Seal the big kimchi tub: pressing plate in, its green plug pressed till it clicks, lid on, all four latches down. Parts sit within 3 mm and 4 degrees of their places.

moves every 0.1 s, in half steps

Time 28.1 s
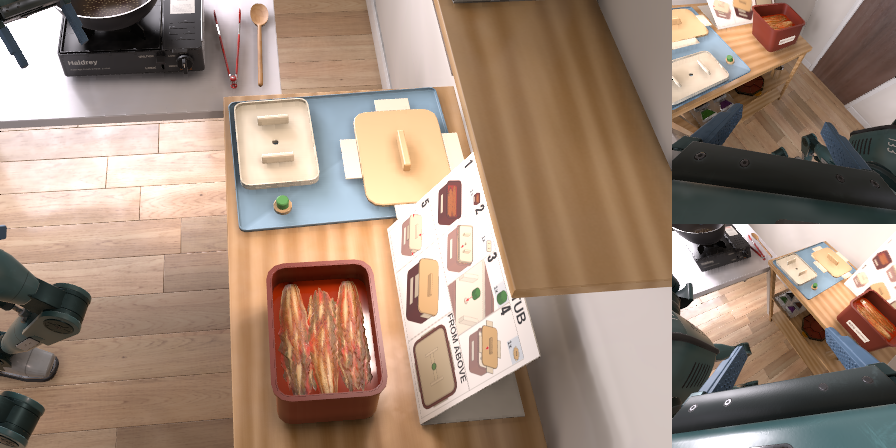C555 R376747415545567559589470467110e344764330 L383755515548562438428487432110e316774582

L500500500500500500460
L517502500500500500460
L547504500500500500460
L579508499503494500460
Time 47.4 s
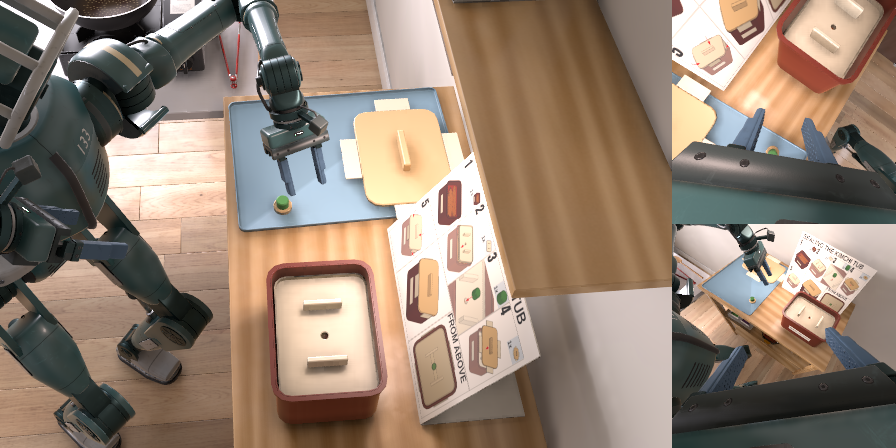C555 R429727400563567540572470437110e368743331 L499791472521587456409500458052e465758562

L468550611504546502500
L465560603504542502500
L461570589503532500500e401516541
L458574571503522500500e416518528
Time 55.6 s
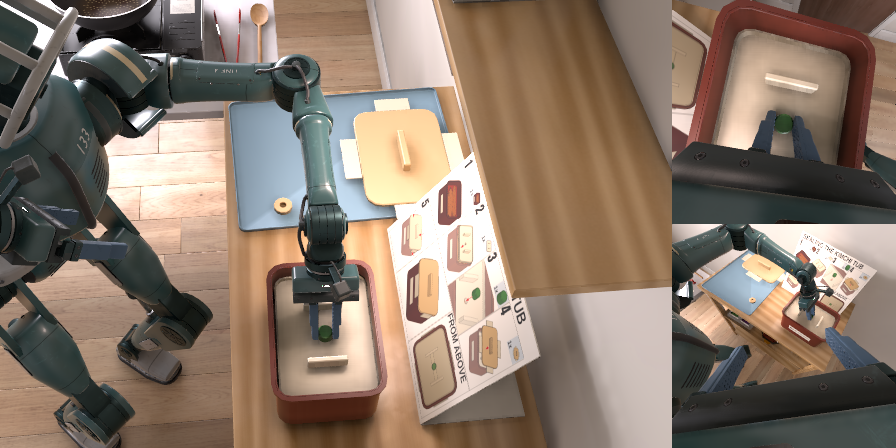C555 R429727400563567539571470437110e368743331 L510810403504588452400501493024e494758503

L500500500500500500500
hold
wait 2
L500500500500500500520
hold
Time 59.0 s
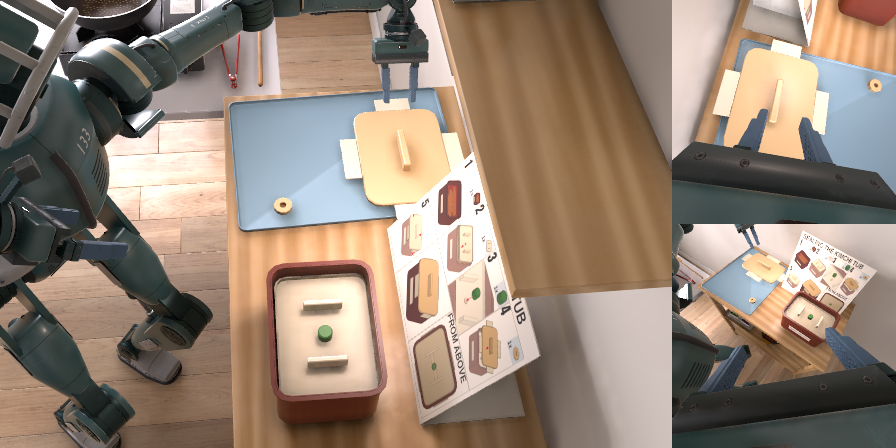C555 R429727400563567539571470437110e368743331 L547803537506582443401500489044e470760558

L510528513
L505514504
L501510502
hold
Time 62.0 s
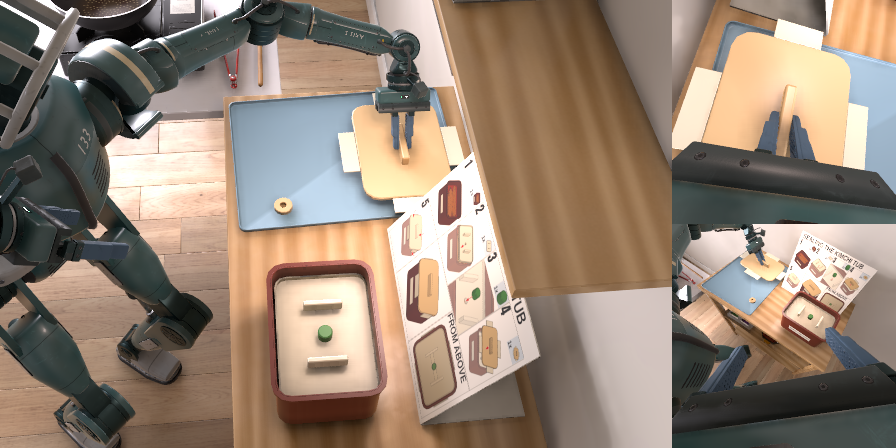C555 R429727400563567539572470437110e368743331 L550824526506582444401500488016e474764554

L461396521
L451388511
L444388492
L440398463
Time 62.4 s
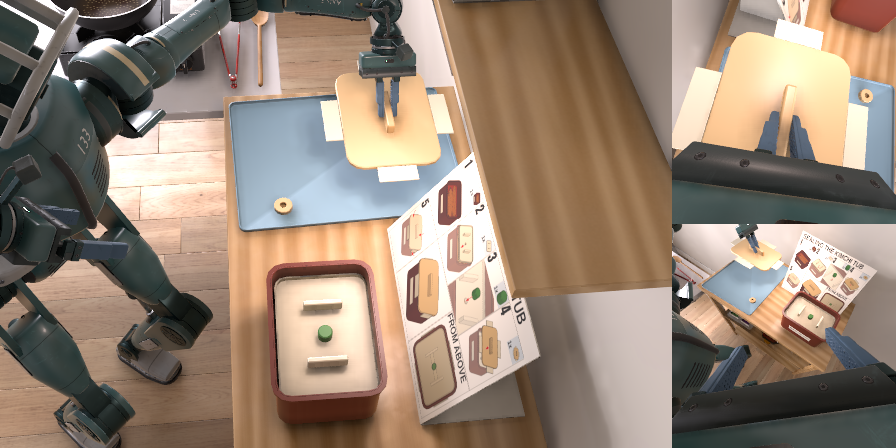C555 R429727400563567539572470437110e368743331 L540803527507582444401500488016e462760565

L439416435
L442434411
L447454395
L454470385498502501500
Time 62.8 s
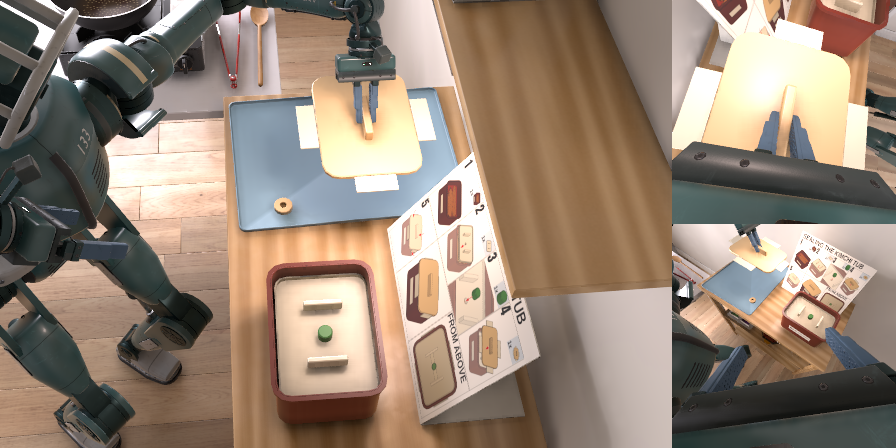C555 R429727400563567539572470437110e368743331 L526788506507582444401500488016e456759568

L459482378
L465490376
L468494377
L471498377498504501500
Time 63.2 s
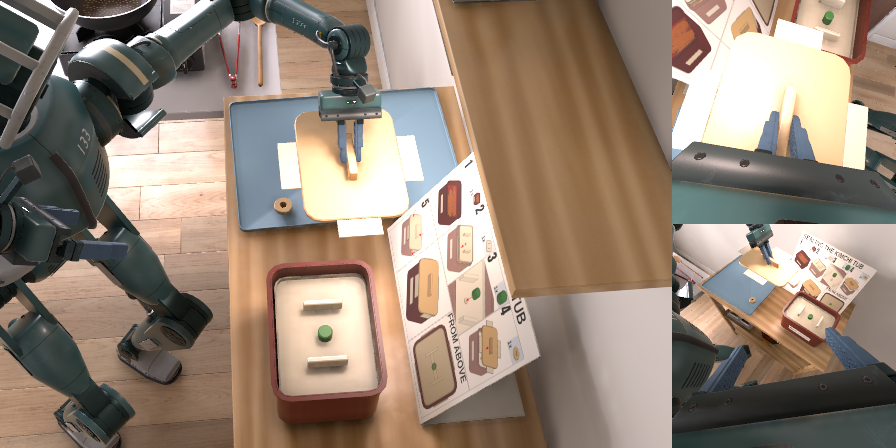C555 R429727400563567539571470437110e368743331 L520786483506582444401499488016e463759563

Re500500500 L475500376e556490451
L478504374
L481504377
L481510377
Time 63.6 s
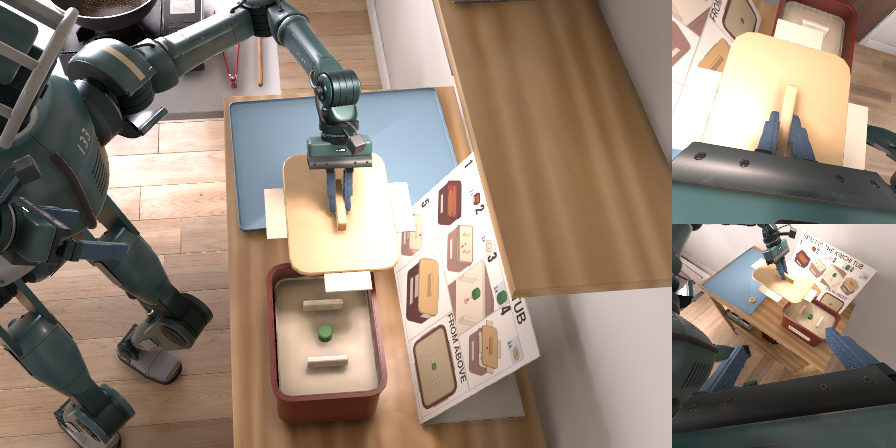C555 R429727400563567539571470437110e368743331 L514787451505582444401499490016e476757551

L482510376
L486510378e552490406
L488510377e546488401
L489510378e538490397
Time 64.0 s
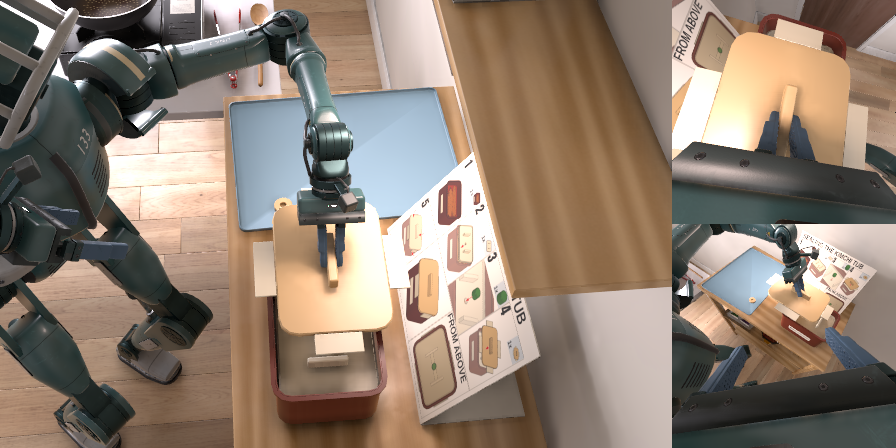C555 R429727400563567539571470437110e368743331 L511790424505582444401499490016e488755530

L490512380
L495510399
L496506431
L499502461
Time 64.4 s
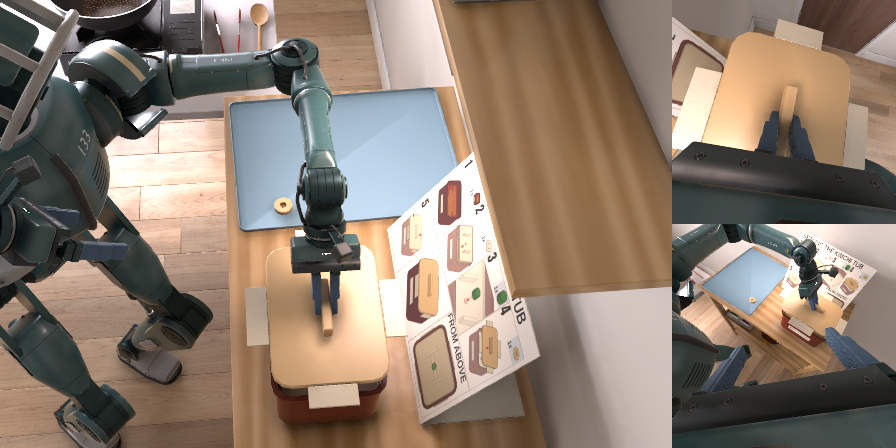C555 R429727399563567539571470437110e368743331 L509792404505582444400499490016e493754510

L501500482
L502500493
hold
hold
hold
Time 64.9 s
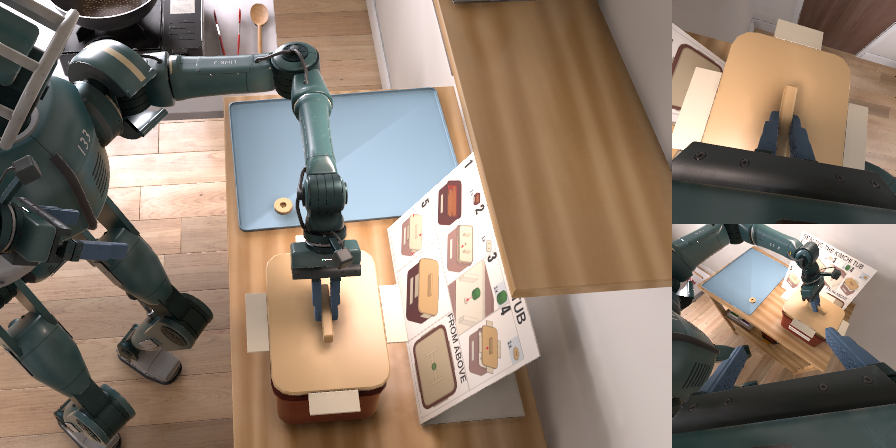C555 R429727400563567539571470437110e368744331 L509792403505582443401499490016e493754507

L500506500
L500514500
L498520501
L498520501499502498500
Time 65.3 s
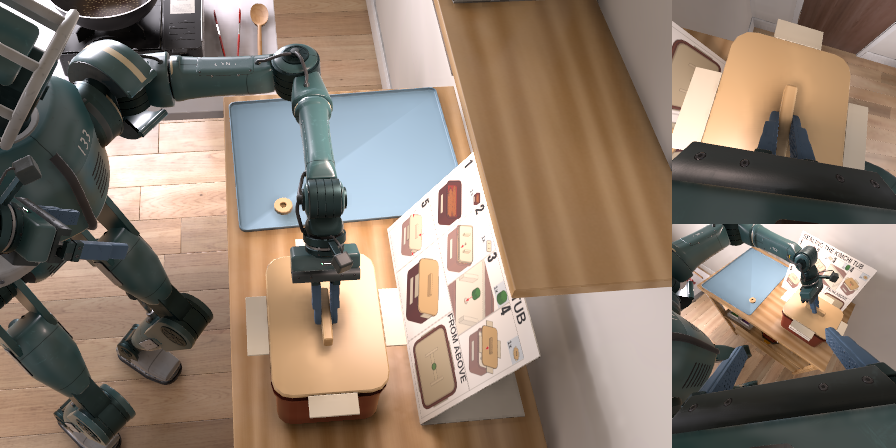C555 R429727399563567539571470437110e368744331 L509796403505582443400499490016e493756508

L500520500
L500518500500500500500
L500512500
L498508501
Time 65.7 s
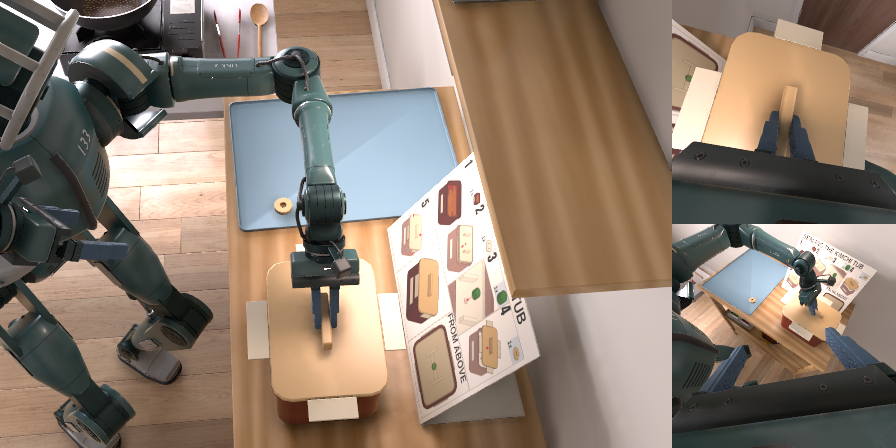C555 R429727400563567539571470437110e368744331 L509800403505582443400500490016e493758508

hold
L500502500
L500502500
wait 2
L500504500498500501540
L500504500498500501540
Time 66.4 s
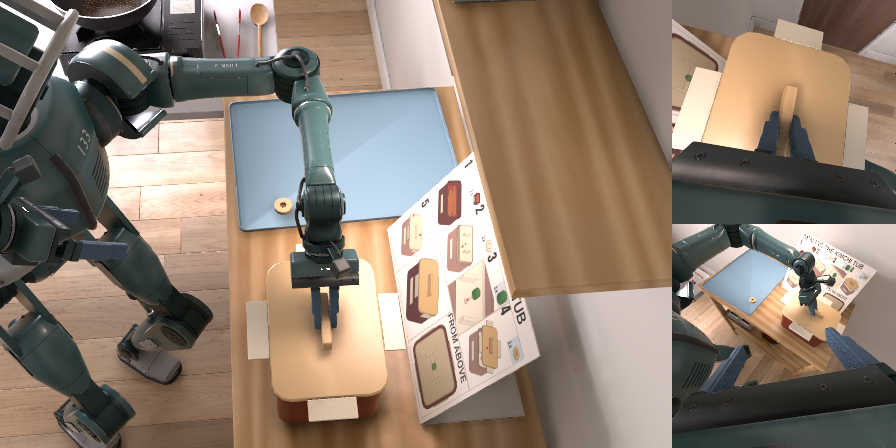C555 R429727400563567539571470437110e368744331 L509800403506582443400500490016e493758508

L500504500498500501540
L503504500500500500540
L503504500500500500540
L503504500501500502540
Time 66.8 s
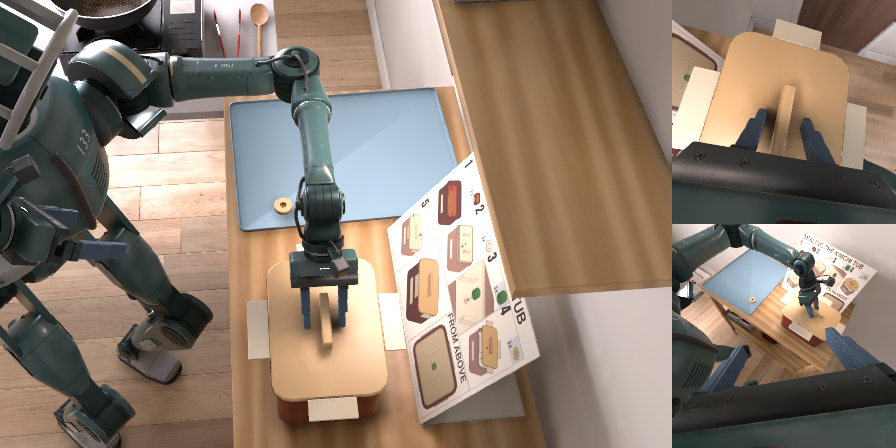C555 R429727400563567539571470437110e368744331 L509800403505582443400500491053e493758508

L504504499501500502539
L504504499
hold
hold
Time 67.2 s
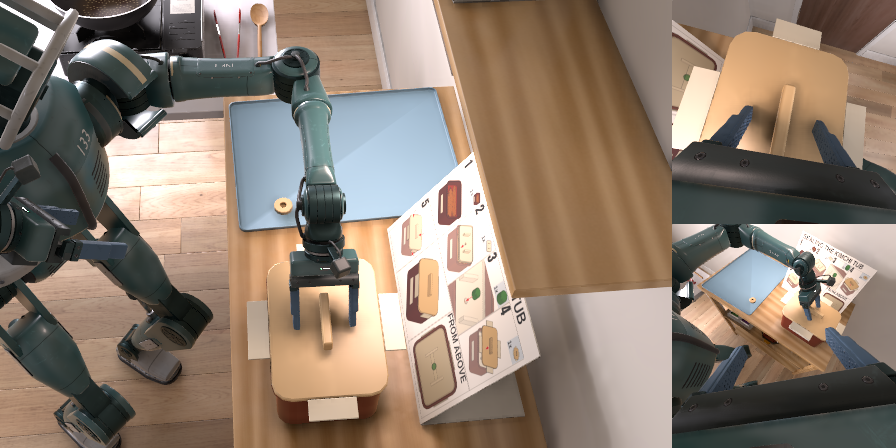C555 R429727400563567539571470437110e368744331 L509800403505582443400499491084e493758508

hold
L502504499500500500500
L498492501502500499500
L494466505502502496500
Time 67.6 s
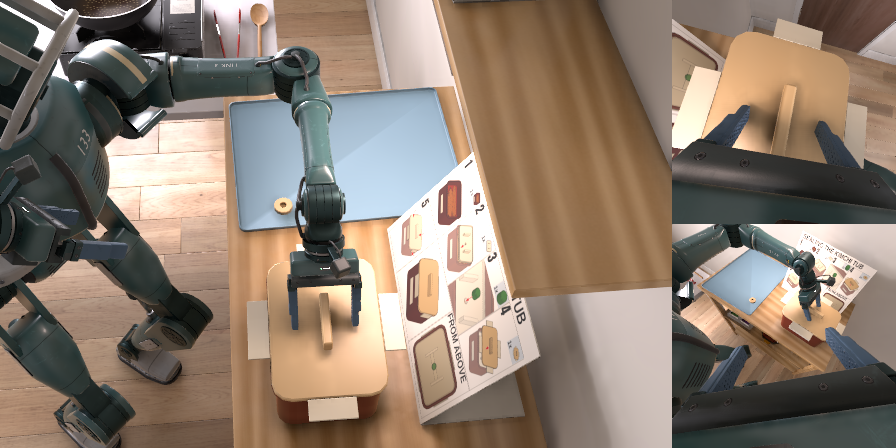C555 R429727400563567539571470437110e368744331 L509799403505582444400500491092e493757508

L474446499506506485500
L450440490515512469500
L434460482522516459500
L430492480522516456500
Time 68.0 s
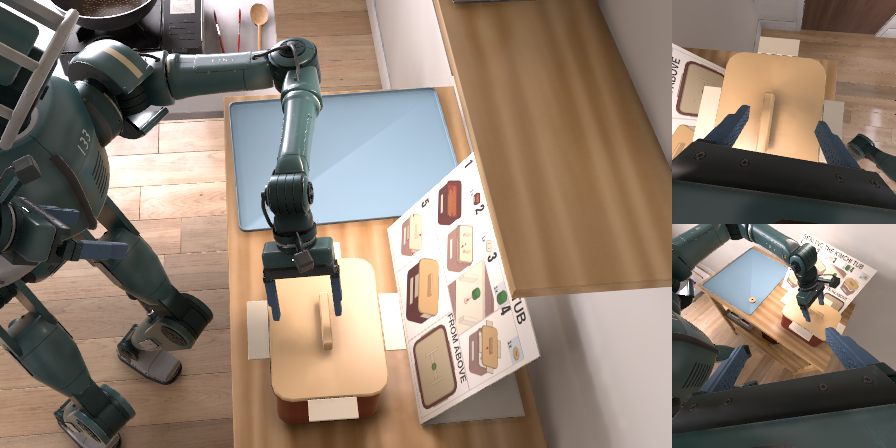C555 R429727400563567539571470437110e368744331 L502789402516585449401517498092e493748503

L441520481518514464500e493466448
L462540489514510475500
L481550494509506486500
L495552496
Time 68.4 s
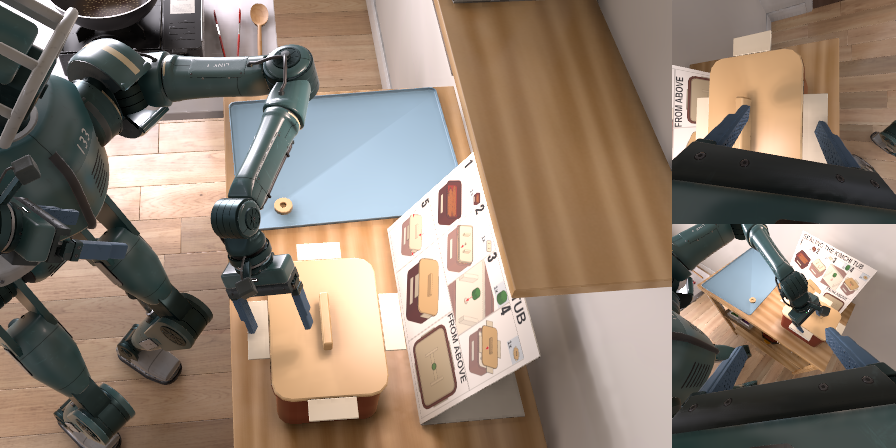C555 R429727400563567539572470437110e368743331 L491796399533585459409541510092e492745494

L503546500
L504536502
L506530501
L508524501
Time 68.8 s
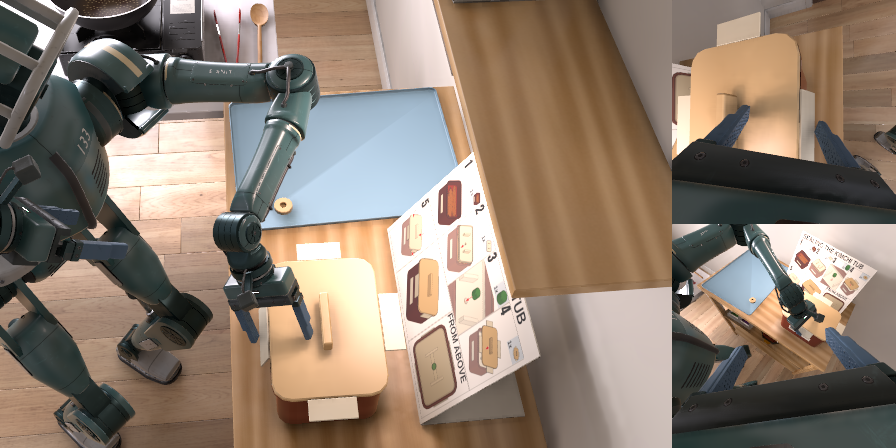C555 R429727400563567539571470437110e368743331 L491804399533585459409541511092e492749493

L511524502
L511528502
L512532503
hold
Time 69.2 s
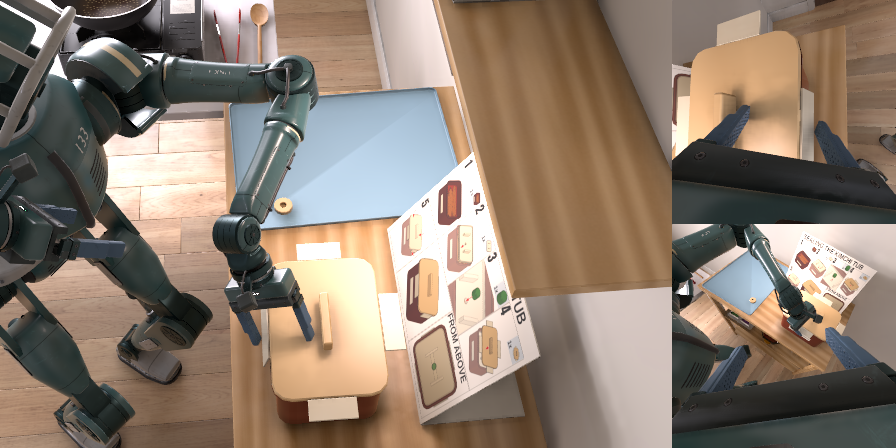C555 R428727400563567539571470437110e368743331 L492805399535583457411544510092e493750494

L512530503
hold
hold
L514530502504498509477
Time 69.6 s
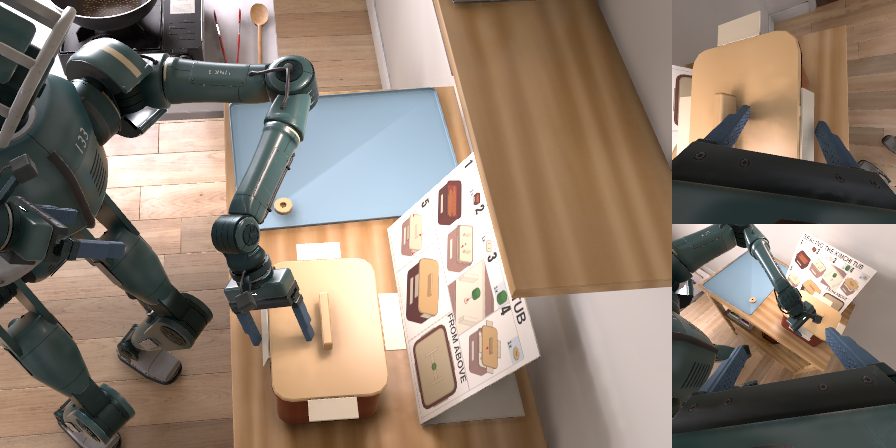C555 R428727400563567539571470437110e368743331 L492805399536582457411545510091e493750494

L514528502
L515530504
hold
hold
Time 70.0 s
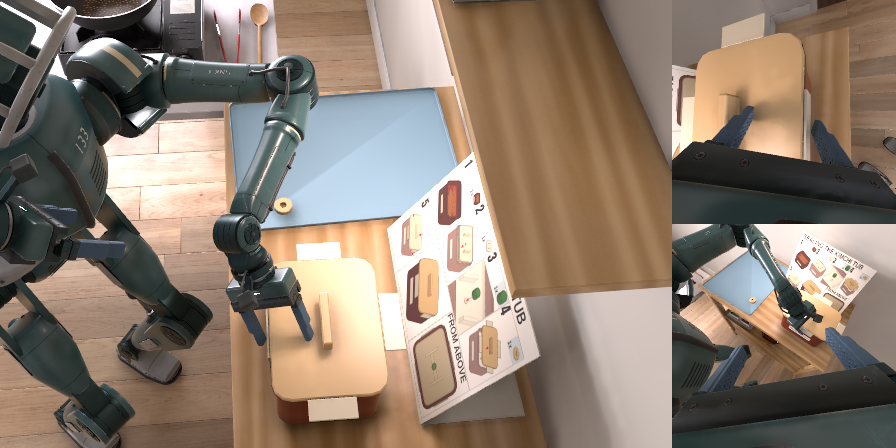C555 R428727400563567539571470437110e368743331 L493805398537582456411545510080e493750494

L511536504
hold
hold
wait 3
L504528505507500510513
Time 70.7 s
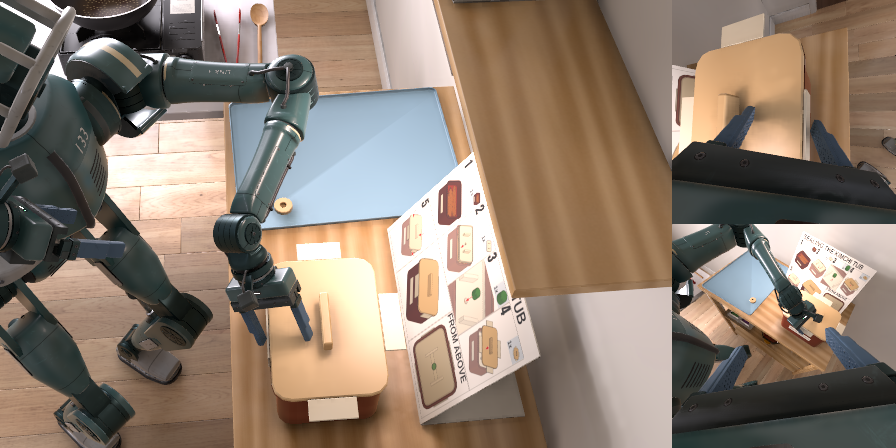C555 R428727400563567539571470437110e368743331 L493805398536582456411544509078e493750494

L498518504
L494508502
L493494500
L490476500
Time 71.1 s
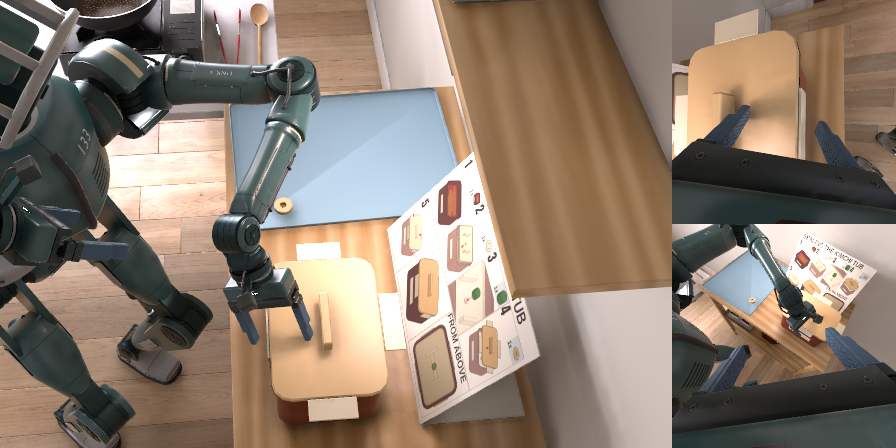C555 R429727399563567540572470437110e368743331 L491804399534585459410541511092e492750493

L493458498500498503500
L510442500499494508500e496470508
L528434501496488518500e496472515
L551450502494480529500
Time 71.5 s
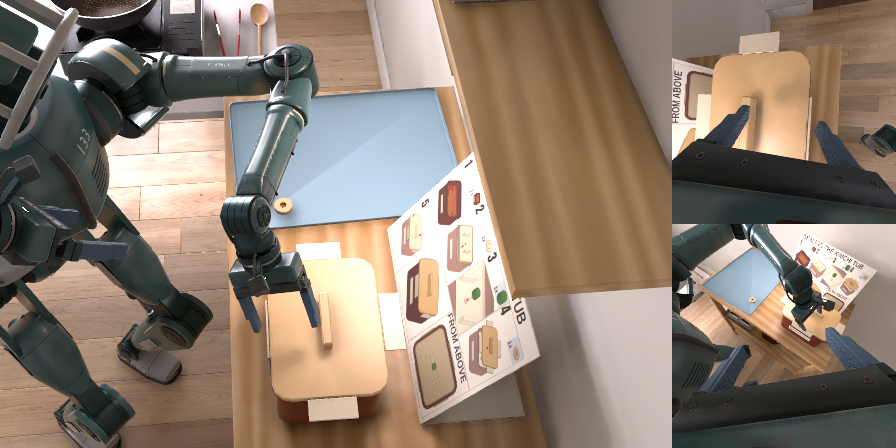C555 R429727400563567539571470437110e368743331 L494791399528587459405532503092e492744495

L567478503493472540500
L575494504491468544500
L575498504491468544500
L574500505492470543500
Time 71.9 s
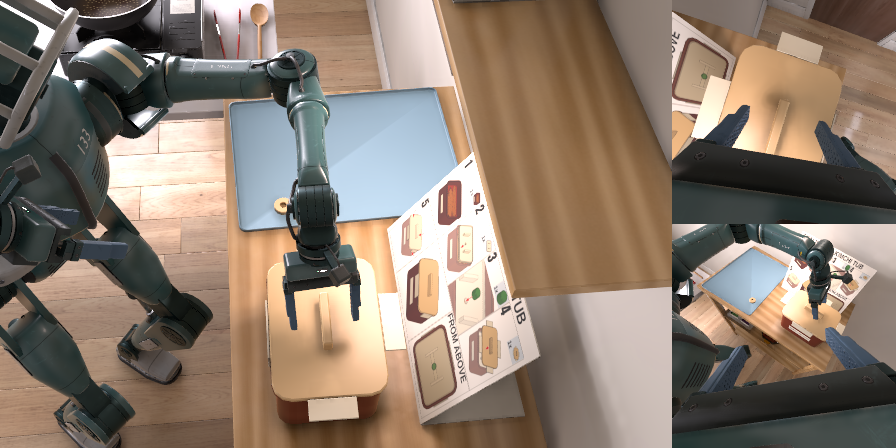C555 R429727400563567539571470437110e368743331 L511789400507590457402498479092e493749497

L574504502492470543500
L574508502491468542500
L572512503493468540500
L560522503494474532500
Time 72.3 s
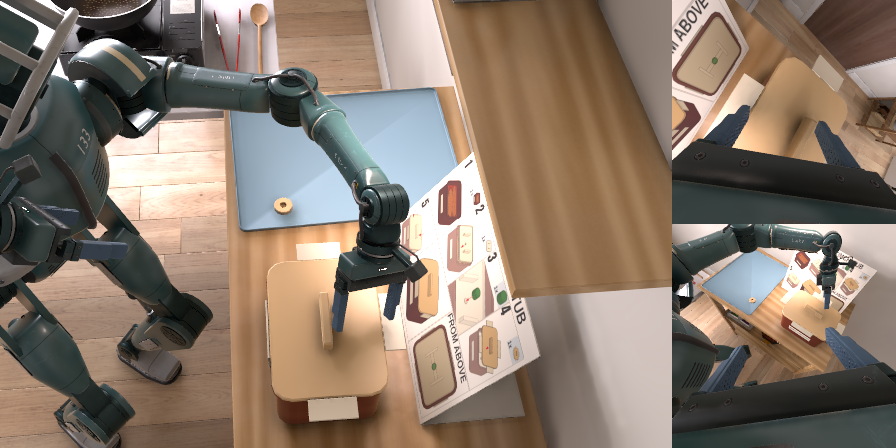C555 R429727400563567539571470437110e368743331 L526791400489587451415466459092e493754491

L538534501494482522500
L518546501497490512500
L503550500
L496542501
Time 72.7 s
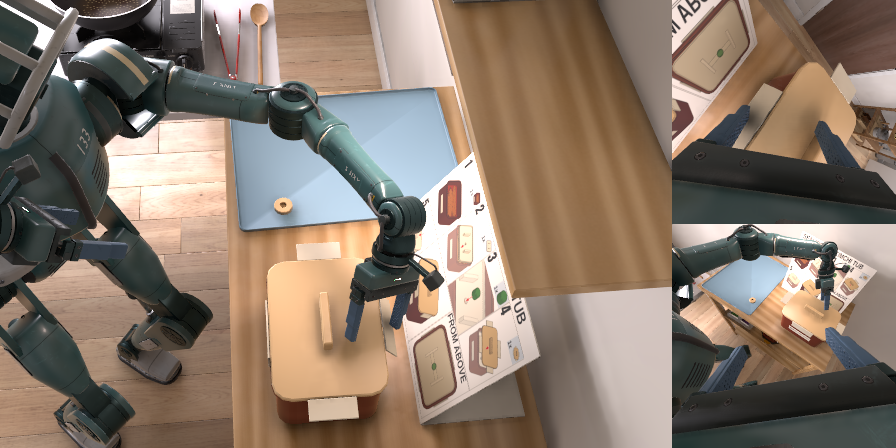C555 R429727400563567539571470437110e368743331 L529801400485584449421459455092e492760488

L494534499
L492528499
L490526500
L490522500
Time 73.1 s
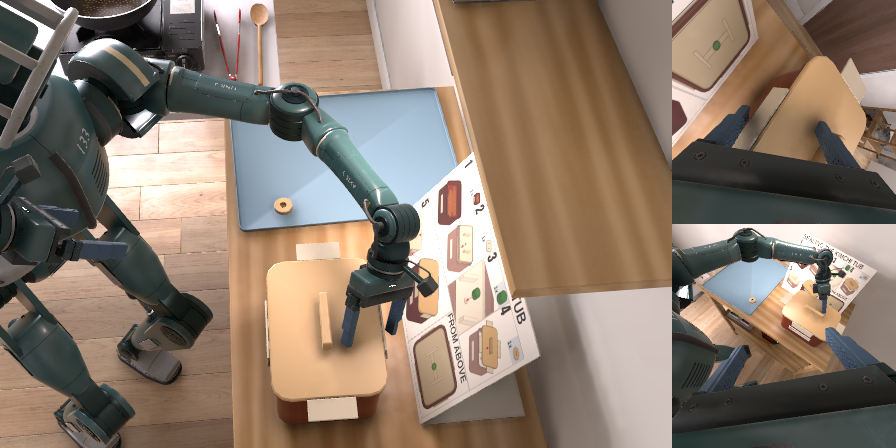C555 R429727400563567539571470437110e368743331 L528805400486584447421458455092e493763490

L490532500
L490532500
hold
hold
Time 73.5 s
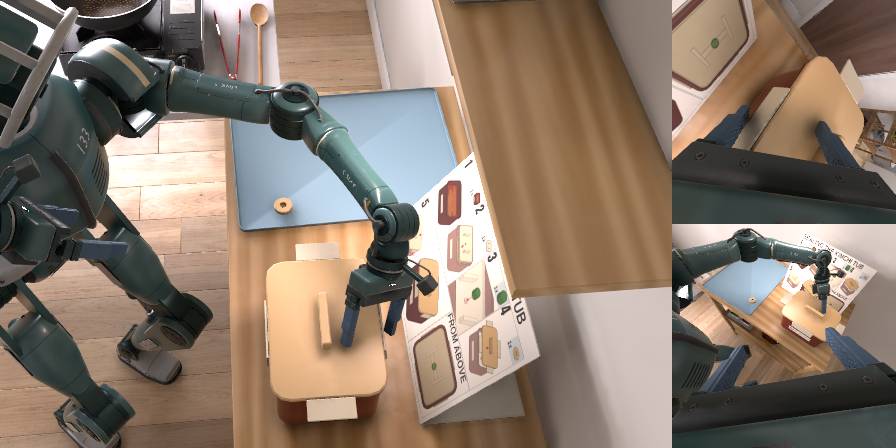C555 R429727400563567539571470437110e368743331 L528805400485582445422456455092e493764491

hold
L490530500509504496476
L487530500
hold
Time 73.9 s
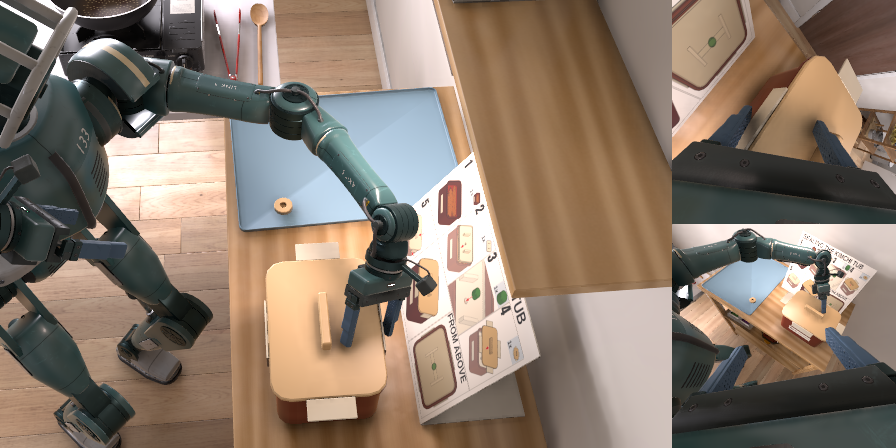C555 R429727400563567539571470437110e368743331 L527805400484582445422456456086e493764491

hold
L491534502
hold
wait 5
L498524501511504494517
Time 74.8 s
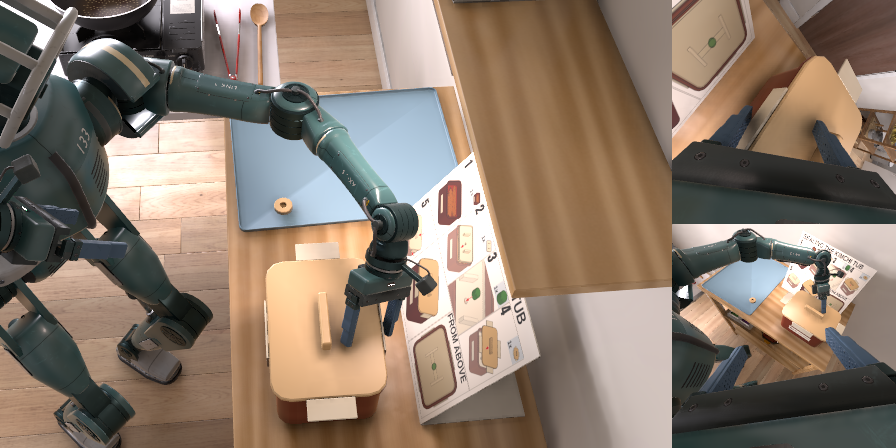C555 R429727400563567539571470437110e368743331 L527805400484582445422455456085e493764491

L507514502
L512504503
L513490500
L512466499
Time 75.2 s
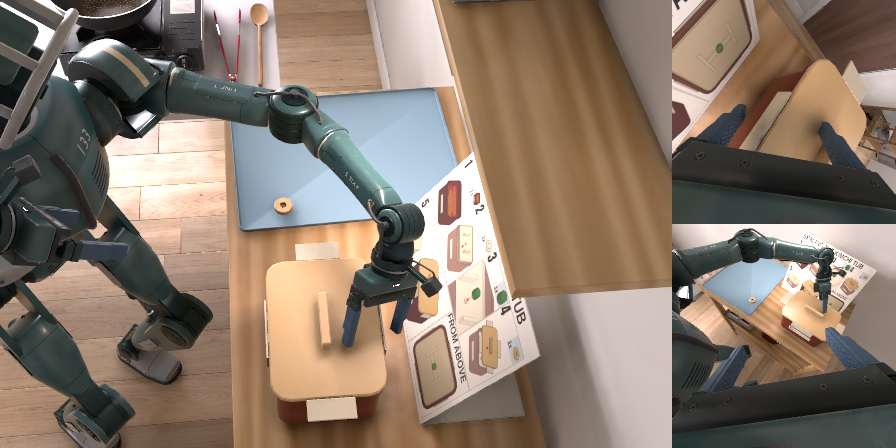C555 R429727399563567539571470437110e368743331 L529805400485584448421458456102e492763489

L506450498502498496500
L499438488506488488500
L493440478512478476500
L490458470516468468500
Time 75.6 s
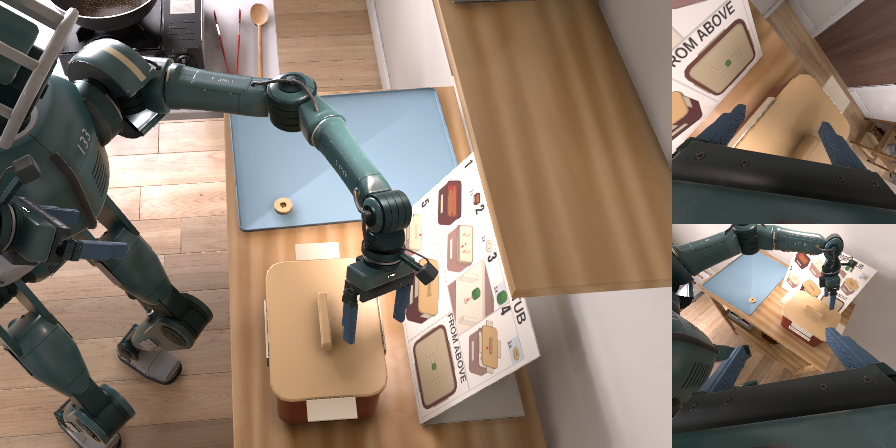C555 R429727400563567539572470437110e368743331 L529792398497588452421468447102e492754488

L487480465518462464500
L487494462520460463500
L487496462519460461500
L487498465520460460500
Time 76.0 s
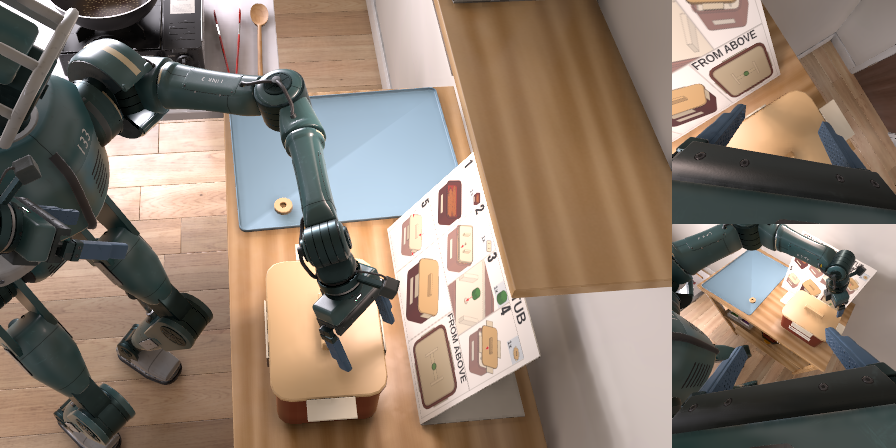C555 R429727400563567539571470437110e368743331 L526790390535589469436498423102e489744479

L487500465520460460500
L488504464519460461500
L487508465518462464500
L486514468518464464500
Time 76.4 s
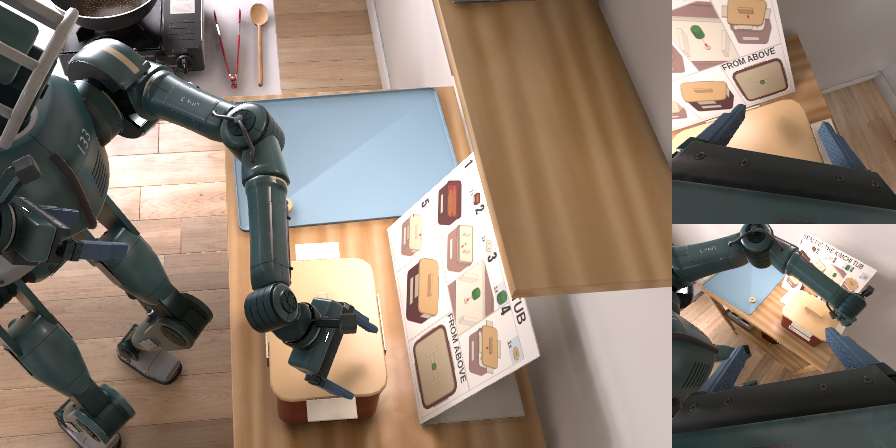C555 R429727400563567539571470437110e368743331 L523790381567574501470528409102e477742457

L486522475516468468500
L489540486508480481500
L494554499502492493500
L500550507
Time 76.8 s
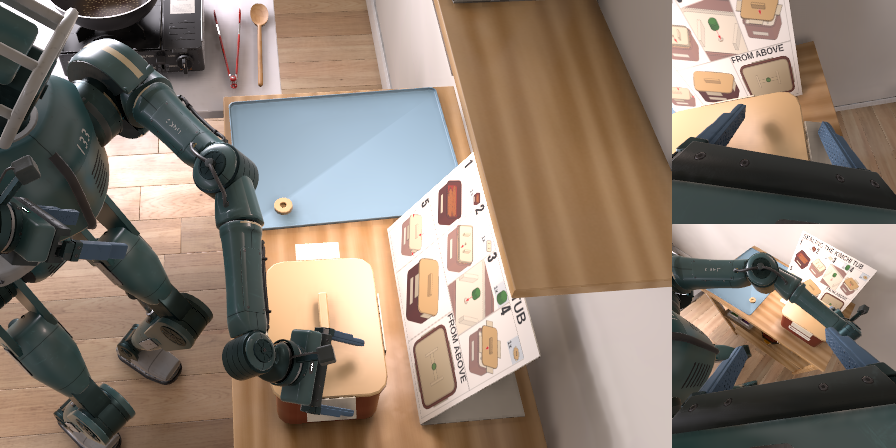C555 R429727400563567539571470437110e368743331 L522799379575565514486536408102e467750444

L499540506
L498530507
L497528510
L501526512
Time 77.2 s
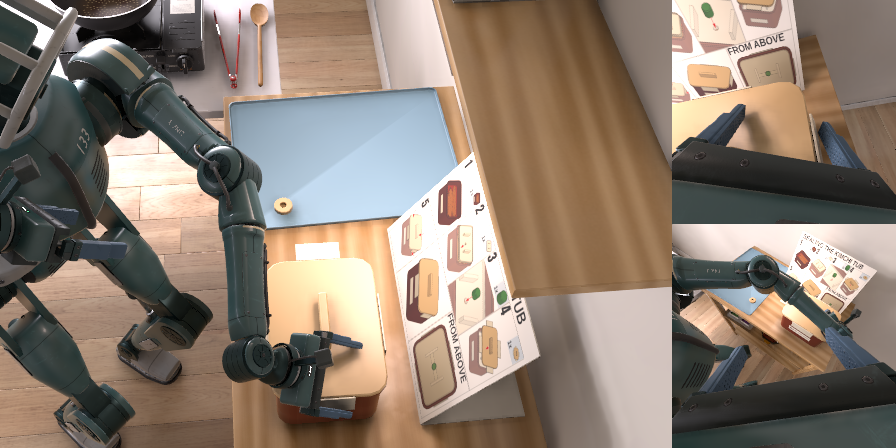C555 R429727400563567539571470437110e368743331 L521804381576563514486537408103e468753445

L500534510
L498536507
hold
hold
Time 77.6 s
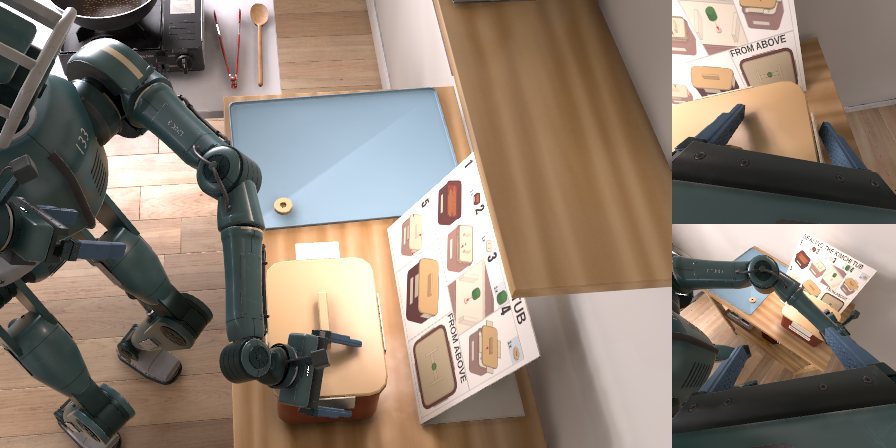C555 R428727400563567539571470437110e368743331 L521804381577561515487539409104e468753445

hold
L499534508
L500534513
L500534513
hold
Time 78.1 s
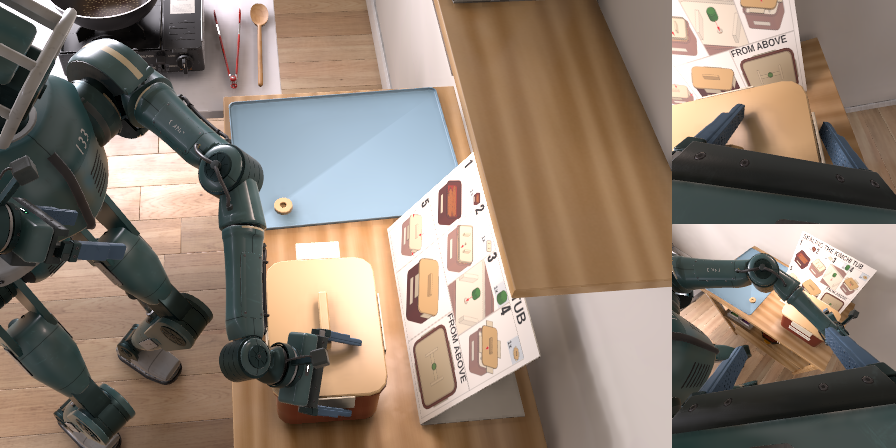C555 R428727399563567539571470437110e368743331 L521804382578561515487539409105e469753446

hold
L500532513496500511473
hold
L498534511
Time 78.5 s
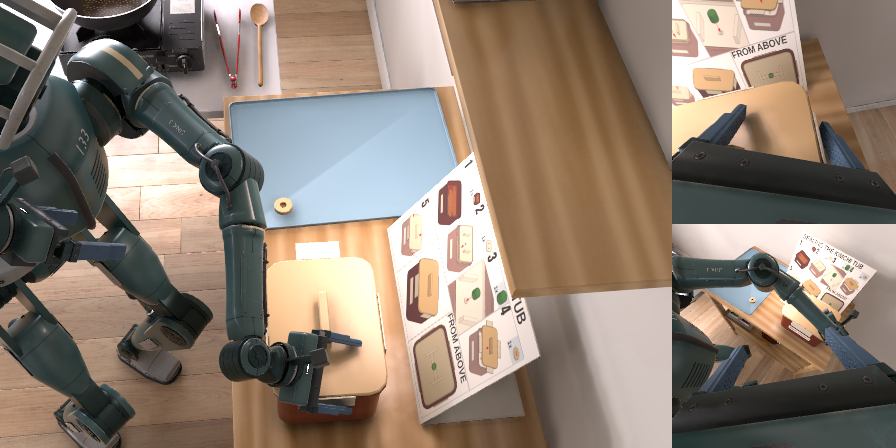C555 R429727399563567540571470437110e368743331 L521804381578560515486540409096e469753445

hold
L498536521
L498538521
L498538521491496514500
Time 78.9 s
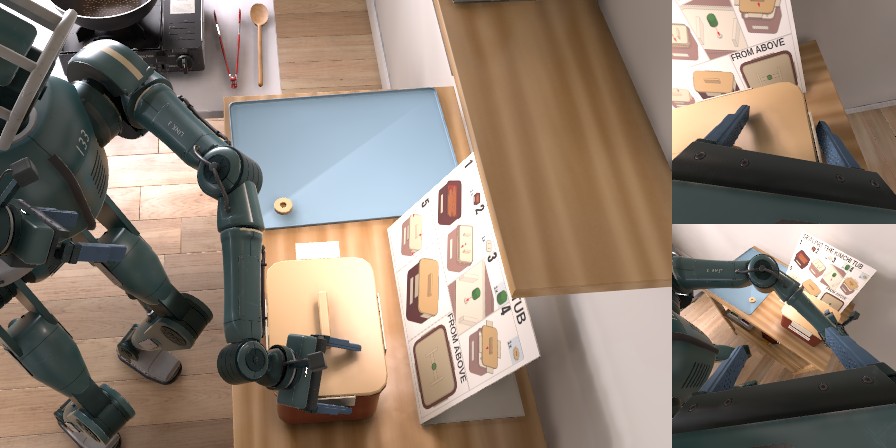C555 R428727399563567540571470437110e368743331 L521804381579559515487541410092e468753445

hold
hold
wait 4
L501530514492496516510
L500522507
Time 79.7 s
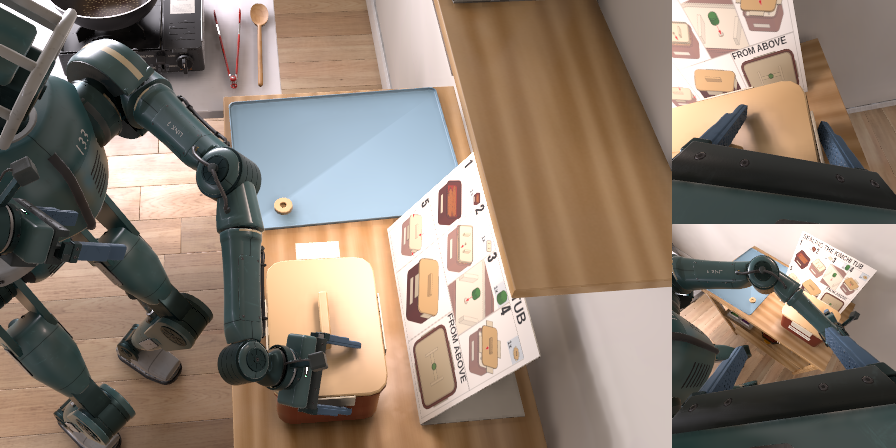C555 R428727399563567540571470437110e368743331 L521804382579560516487541410098e468753445

L502510493490498513500
L503500480
L503488480
L500472487
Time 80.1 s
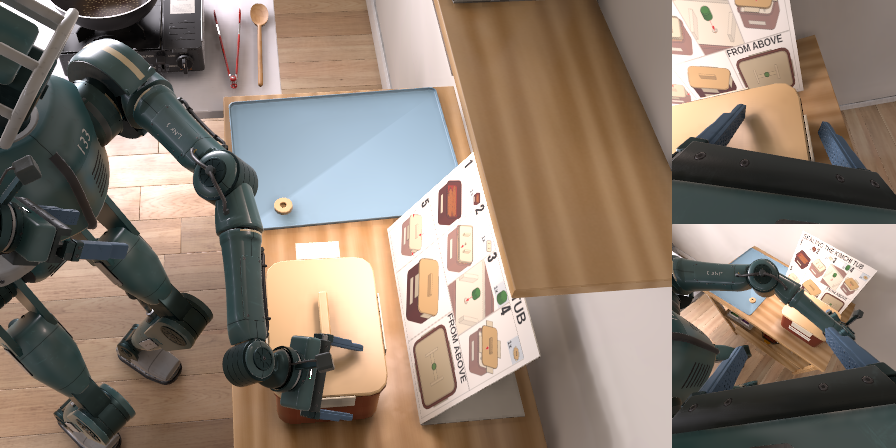C555 R429727400563567540572470437110e368743331 L522802379575564515486538408102e466754443

L502444499494498502500
L500428513491496504500
L495446544480490510500e545432561
L491474574471484514500e568438594
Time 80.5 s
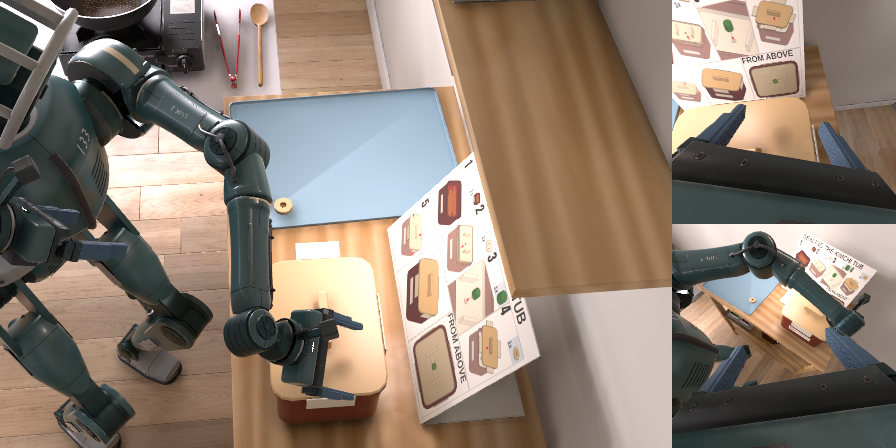C555 R429727399563567540571470437110e368743331 L521791383572568512488529405102e471743450

L488488591464480519500e573454618
L485492601458476521500
L484496609457474522500
L484502609455474523500
